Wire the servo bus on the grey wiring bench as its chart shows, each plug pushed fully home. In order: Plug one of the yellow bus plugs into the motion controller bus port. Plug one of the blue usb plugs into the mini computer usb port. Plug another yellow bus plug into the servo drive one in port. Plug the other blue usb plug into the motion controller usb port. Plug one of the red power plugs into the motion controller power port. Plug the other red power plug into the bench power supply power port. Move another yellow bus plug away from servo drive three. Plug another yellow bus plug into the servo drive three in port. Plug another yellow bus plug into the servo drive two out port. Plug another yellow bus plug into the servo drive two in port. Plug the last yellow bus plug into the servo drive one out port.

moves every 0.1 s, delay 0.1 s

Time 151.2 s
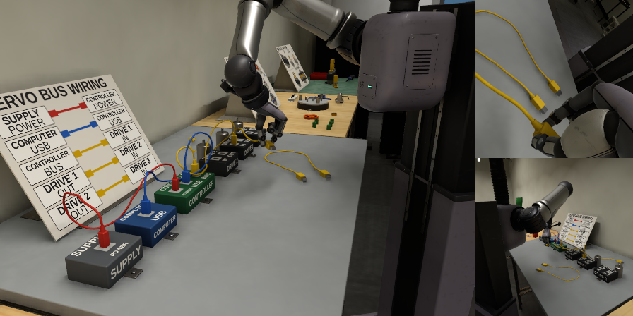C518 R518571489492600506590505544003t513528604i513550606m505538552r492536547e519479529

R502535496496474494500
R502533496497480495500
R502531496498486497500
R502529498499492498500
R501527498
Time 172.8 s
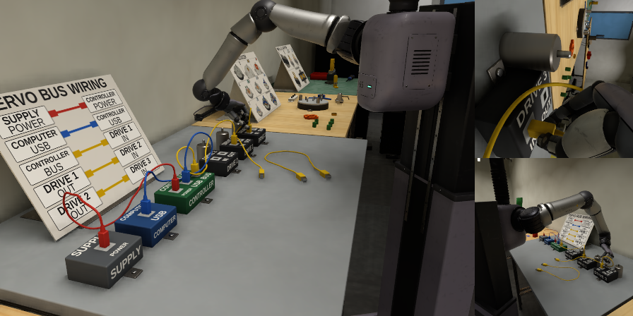C518 R508582584561576479543491590000t509531603i513551606m506538553r492536547e520494559

Rt504490501i500506499m500499508r500499506
Rt504490501i500507500r500500506
Rt502492501r500500505
Rt500497500i500502500m500500501
Rt499500500
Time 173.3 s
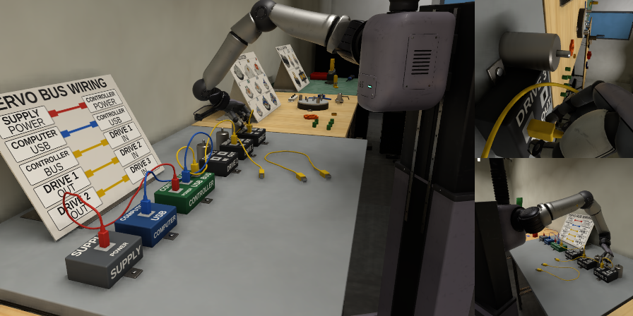C518 R508582583561576479543491590014t513521604i513558605m506536562r492534557e520494559

R497493501
R489482504i500499500
R482467506e503491501
R480454506r500500499e506484501
R486444504r500500498e510475502
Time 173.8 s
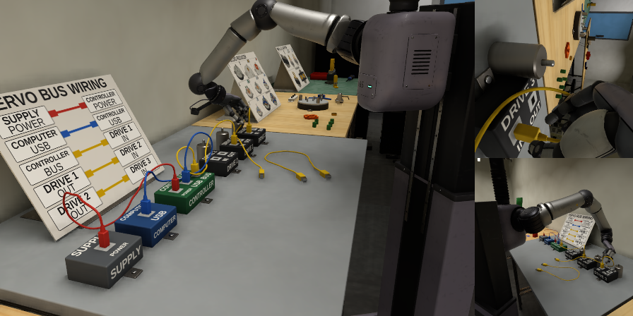C518 R503573585561576479543491590013t512521604i513557605m506536562r492534557e521491560

R496438501e516465501
R505435498e521459501
R511434496
R511446496
R507467497
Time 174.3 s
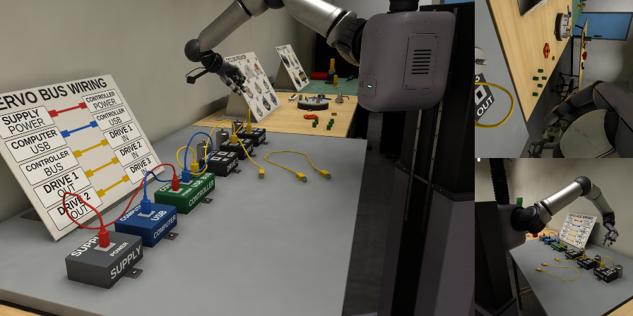C518 R503549585561576479543491590013t512521604i513557605m506536562r492534556e528478560

hold
hold
hold
R501499499
B500501500
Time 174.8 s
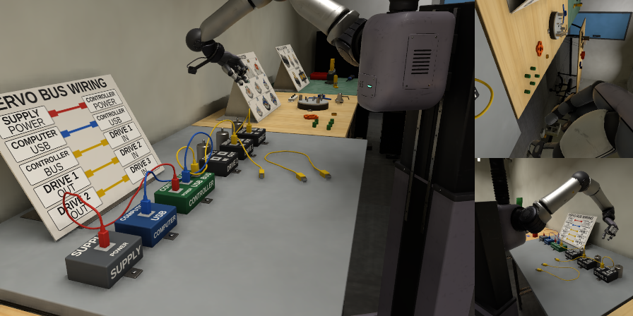C518 R504544585561576479543491590013t512521604i513557605m506536562r492534556e531473559

B497506500
B492515500
B485527501
B480537501
B475546501
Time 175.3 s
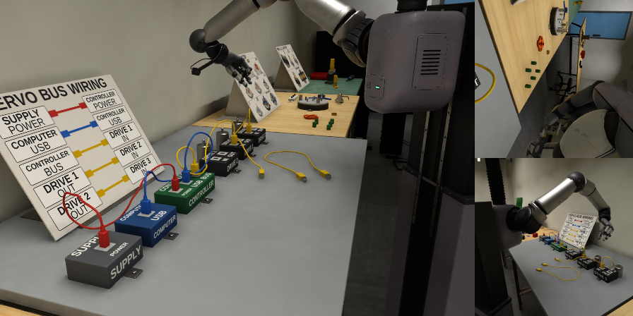C518 R509544578562576478543491590013t512521604i513557605m506536562r492534556e535472554

B471552501
B469557501
B468558501
B469558501
B470555501
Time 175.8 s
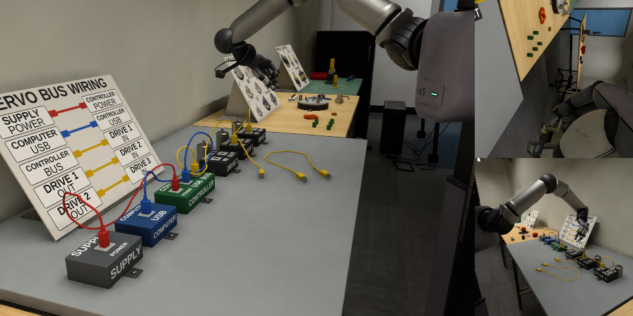C518 R529544552561576479542491590013t512521604i513557605m506536562r492534556e554473530

B473551501
B477543501
B482534501
B487523500
B493513500
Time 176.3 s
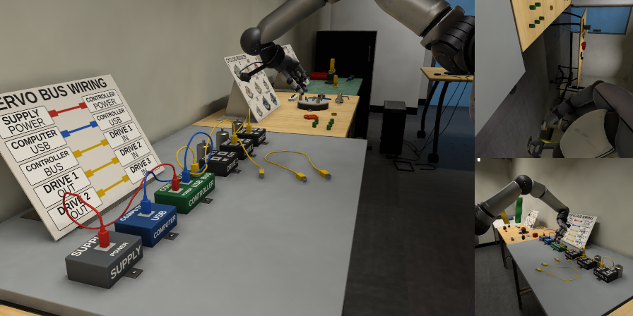C518 R546544532561576479542491590013t512521604i513557605m506536562r492534556e571473508

hold
hold
hold
hold
hold
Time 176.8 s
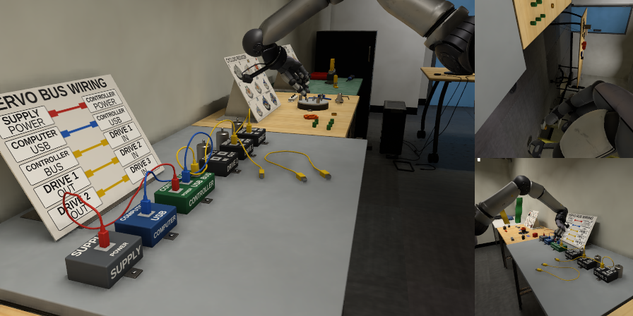C518 R546544531562576479542491590013t512521604i513557605m506536562r492534556e574473505

R497500495501494503500t500499500i499501500
R491502493502487507500t500498500i499502500
R486504489503478511500
R483504486503473515500t500498500i500502500
R481505484502469517500e515479492
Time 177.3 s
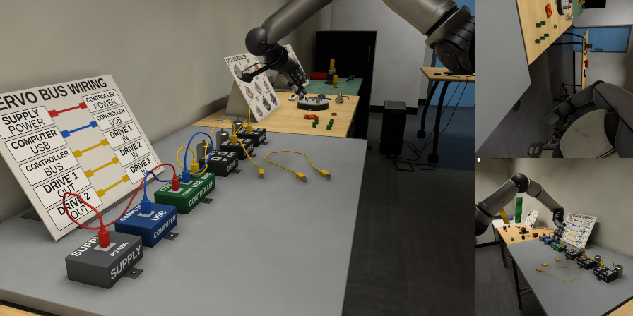C518 R542546528556583493524492597016t512519604i512559605m506536562r492534556e575468501

R479506484500467518500t500498500i500502500e518480496
R478507484498466519500e520481499
R478507484497465519500t500498500i500502500e521482501
R478507484495465519500e521485506
R479508485493465518500t500498500i500502500e521488511
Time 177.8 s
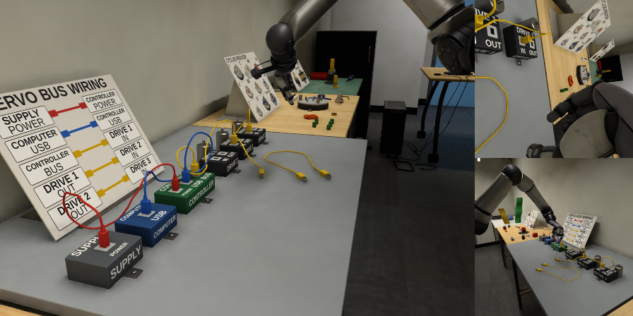C518 R532549523530595513476494597019t512517604i512562605m506536562r492534556e583460501

R479510486491465517500e521493516
R479511487489465516500e519497520
R480513487488466515500e518503526
R480514488486466514500e517509532
R483518489485466513500e516518540
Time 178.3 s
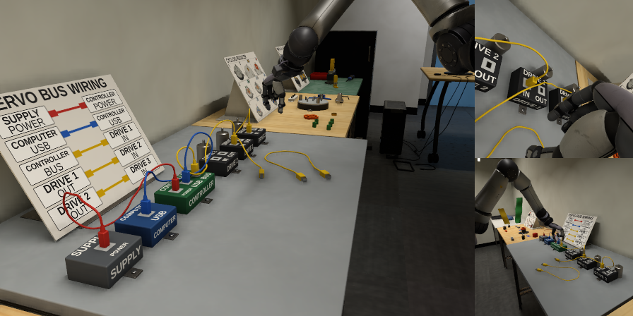C518 R523554518504600508436496577021t512516604i512563605m506536562r492534556e590459507

R485521491484465511500
R489525494483465510500
R492527496483466508500
R494527498483469506500
R497525499485472504500
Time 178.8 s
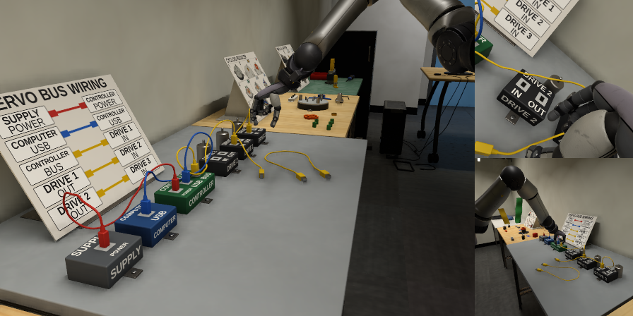C518 R517563513492598481407499536021t512516604i512563605m506536562r492534556e596469524

R498521500487476503500
R499518500489480502500
R500521500492487501500
R500524499495493500500
R500519499
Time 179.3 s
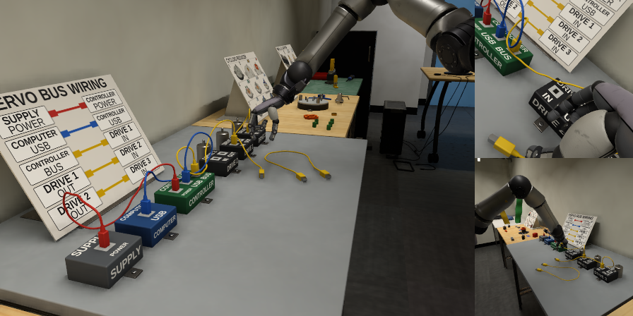C518 R516573513497593463400500507021t512516604i512563605m506536562r492534556e591477528

hold
hold
hold
hold
R500504494494499500500
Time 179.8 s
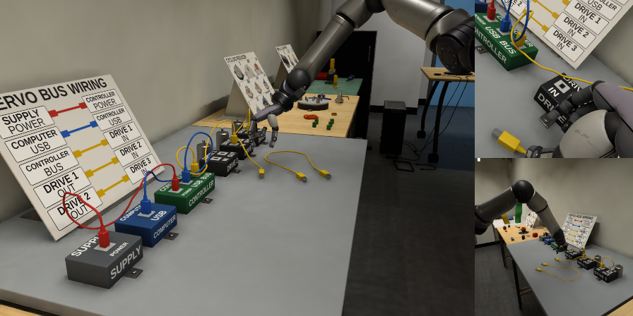C518 R516577513498593462400500505021t512516604i512563605m506536562r492534556e590482529

R499509490488499501500e499519509
R498515487483499501500e498528512
R498517488481499501500e497533512
R499519491480498501500
R499521495480498501500
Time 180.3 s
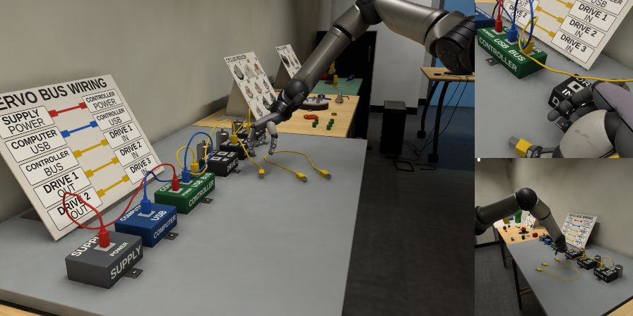C518 R515582508498583445400500504021t512516604i512563605m506536562r492534556e589489532

R500521498482499501500
R501521500485500501500
R501520501490500501500
R501519500
R501517500
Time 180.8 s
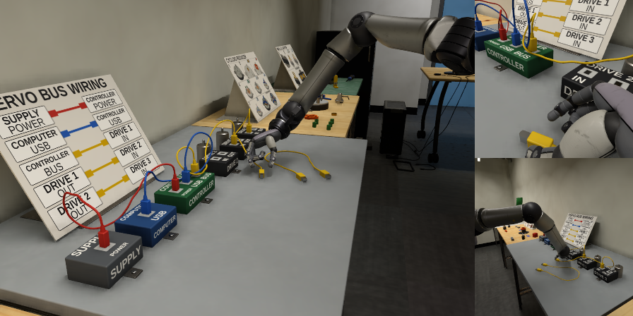C518 R515591507498569427400500502021t512516604i512563605m506536562r492534556e585505534

R501514499t500501500
R500510499t501507499i501494499r500500499
R500506499t500501500i500499500r499500500
Rt501508499i501493499m500500499r500500499
Rt500498501i500502501m499500500r500500501
